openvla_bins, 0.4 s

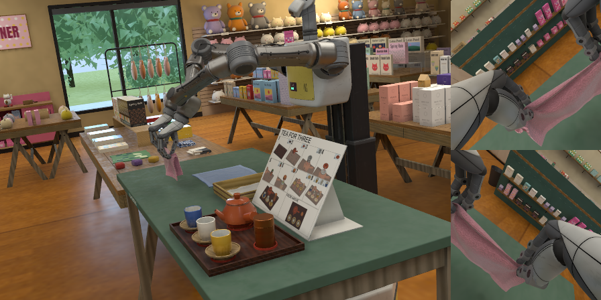R -292 -14 2178, 10 97 21, -90 18 -39, 1, tips 16 33 133, 24 49 134, 6 51 135, -11 51 132. L -233 20 2017, 11 97 22, 97 -15 19, 1, tips 18 -46 132, 25 -63 136, 6 -63 135, -11 -56 131. Base. Camera 593, -11 -97 -21

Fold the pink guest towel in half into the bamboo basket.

128 128 128 128 128 128 0 128 128 128 128 128 128 128 128 128 128 128 128 128 128 128 128 128 128 0 128 128 128 128 128 128 128 128 128 128 128 128 128 128 128
